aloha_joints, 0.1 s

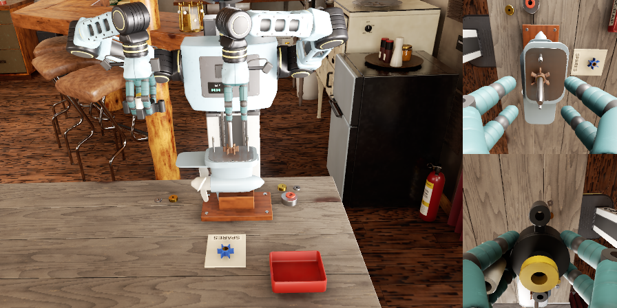R joints 131 47 -103 94 -61 105 49, 446 -218 325, 0 0 -100, -100 1 0, 41, tips 19 -29 131, 19 29 131, -19 28 130, -19 -28 130. L joints 124 14 -99 77 -57 98 62, 459 21 307, 0 0 -100, 100 -1 0, 50, tips 19 33 131, 19 -33 131, -19 -33 131, -19 33 131. Torso joints 654. Base. Camera 1439 32 714, -88 -3 -48, -1 100 -4
[2.172, 0.250, -1.721, 1.348, -1.002, 1.705, 1.085, 0.45, 0.019, 0.033, 0.131, 0.019, -0.033, 0.131, -0.019, -0.033, 0.131, -0.019, 0.033, 0.131, 2.292, 0.814, -1.804, 1.643, -1.060, 1.835, 0.848, 0.37, 0.019, -0.029, 0.131, 0.019, 0.029, 0.131, -0.019, 0.028, 0.130, -0.019, -0.028, 0.130, 0.654, 0.000, 0.000, 0.000]

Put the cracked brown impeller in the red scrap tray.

[2.153, 0.263, -1.732, 1.388, -1.016, 1.673, 1.099, 0.36, 0.019, 0.028, 0.131, 0.019, -0.028, 0.131, -0.019, -0.028, 0.131, -0.019, 0.028, 0.131, 2.292, 0.813, -1.804, 1.642, -1.060, 1.835, 0.848, 0.24, 0.019, -0.015, 0.128, 0.021, 0.006, 0.124, -0.017, 0.005, 0.122, -0.017, -0.005, 0.123, 0.654, 0.000, 0.000, 0.000]
